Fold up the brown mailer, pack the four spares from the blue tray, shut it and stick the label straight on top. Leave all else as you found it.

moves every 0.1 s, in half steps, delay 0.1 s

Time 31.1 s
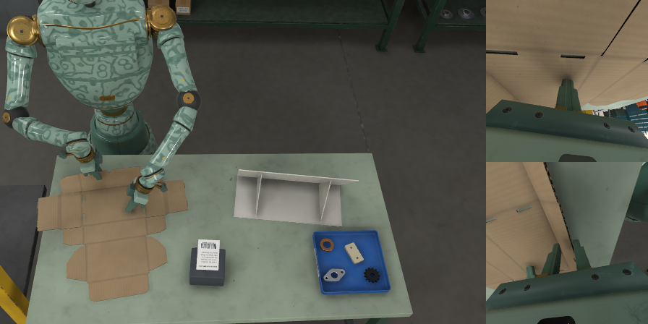C556 R395917509521598504482499598021e319872539 L424929478454584472518478404000e477851552

R497510474
R497514480497500500496
R496512488497500500500
R495510497498502501488
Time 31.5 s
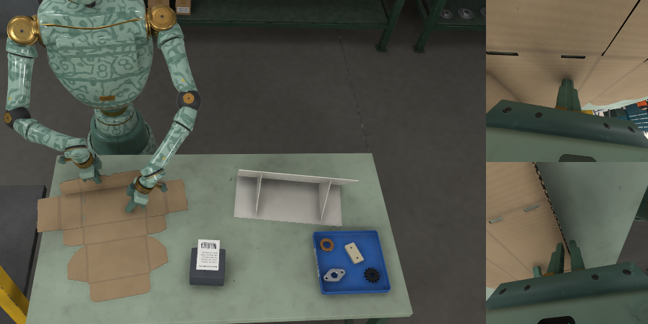C556 R395918504521598504482499598012e320872538 L424929478454584472518478404000e477851552

R496508501
hold
hold
hold
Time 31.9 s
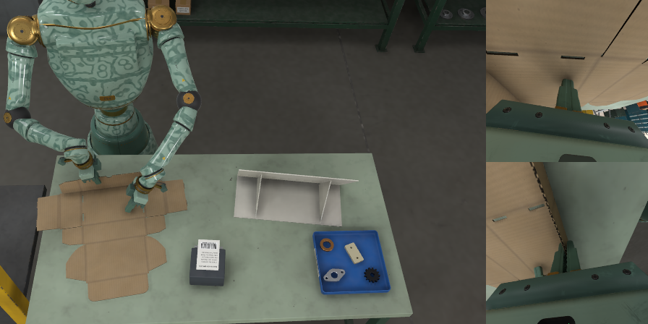C556 R394919503521598503482501598003e320872538 L424929478454584473518479404000e477851552

hold
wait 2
R495504504e504506505 L507474502e519476495
R495500504 L518444504
R498498507 L545438503495502504500
